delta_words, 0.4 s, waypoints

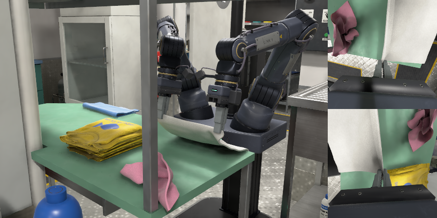R -8 300 1057, -15 97 -17, -64 -23 -73, 4. L 156 299 911, -15 97 -17, 64 22 73, 4. Base. Camera 1267, 0 26 97, 100 0 0

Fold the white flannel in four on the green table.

R left 6 near 7 tipleft 1 close 4 L left 6 near 6 tipnear 1 tipleft 1 close 4 B500501500
